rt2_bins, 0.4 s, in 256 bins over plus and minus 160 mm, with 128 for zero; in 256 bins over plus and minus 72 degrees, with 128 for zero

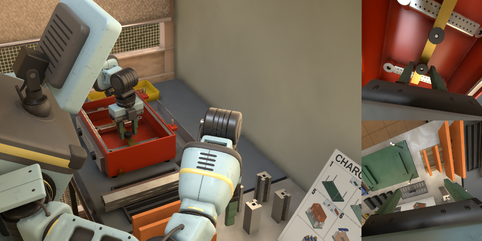R 477 -318 242, 0 0 -100, 0 100 0, 110. L 427 284 75, 0 0 -100, 97 23 0, 41. Base. Camera 107 -1007 943, 32 79 -53, 93 -37 0

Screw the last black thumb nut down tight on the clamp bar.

0 128 128 128 128 128 128 0 128 128 129 128 128 207 159 128 128 128
